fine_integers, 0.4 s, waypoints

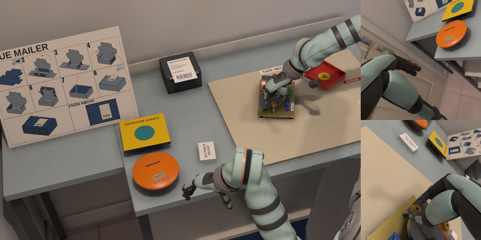R 372 -385 65, -1 0 -100, 89 46 -1, 2, tips 12 29 104, 13 52 105, 5 37 54. L 392 103 193, 0 0 -100, -100 0 0, 81, tips 13 10 103, 18 -89 104, 3 -89 105. Base. Camera 83 775 1222, 33 -62 -71, -92 -40 -8
37193,-38479,6512,-16371,-26758,82,245,1220,2922,10427,1336,5162,10512,534,3691,5389,39187,10278,19343,22204,-22213,-41,8060,1277,1032,10332,1780,-8901,10427,344,-8949,10526,0,0,0

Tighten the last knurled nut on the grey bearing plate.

37144,-38416,6514,-25101,-18782,-35,0,1454,3950,10137,1494,4051,10141,534,3791,5289,39124,10246,19363,22209,-22219,-16,8060,1277,1031,10332,1780,-8901,10427,344,-8949,10526,-8,-8,-2
